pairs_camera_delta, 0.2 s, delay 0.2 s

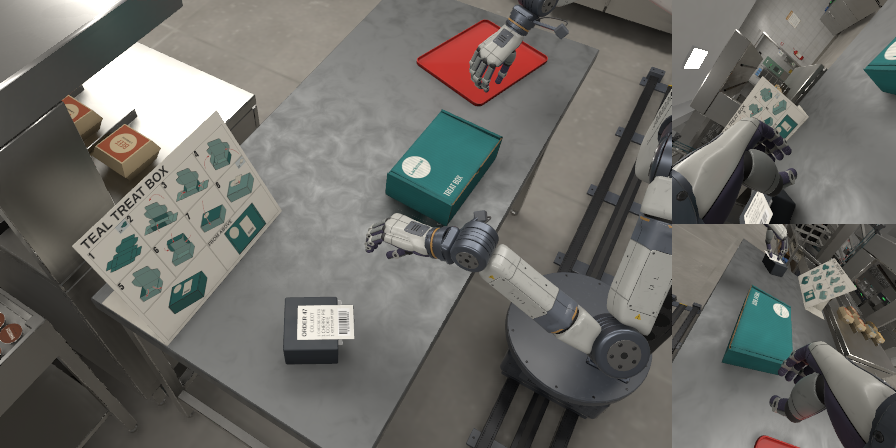R 394 -357 1495, 0 58 81, -82 46 -33, 31, tips 15 24 125, 21 70 125, 4 70 126, -12 71 122, -28 72 109. L 102 49 1231, -42 46 78, 71 71 -4, 21, tips 15 -29 124, 21 -64 126, 4 -64 126, -12 -65 122, -28 -68 109. Base. Camera 2010, 0 -58 -81

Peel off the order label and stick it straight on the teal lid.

R: position x=+1 y=+0 z=+1 rotation rx=+0.1 ry=+0.0 rz=+0.0 grip=-1 thumb thumb_x=+0 thumb_y=+0 thumb_z=+0 index index_x=+0 index_y=-1 index_z=+0 middle middle_x=+0 middle_y=+0 middle_z=+0 ring ring_x=+0 ring_y=+0 ring_z=+0 little little_x=+0 little_y=+0 little_z=+0 | L: position x=-6 y=+47 z=-14 rotation rx=+12.1 ry=-16.4 rz=+9.4 thumb thumb_x=+0 thumb_y=-1 thumb_z=+0 middle middle_x=+0 middle_y=+0 middle_z=+0 little little_x=+0 little_y=+0 little_z=+0 | base forward=+0 left=+0 turn_left=+0.0
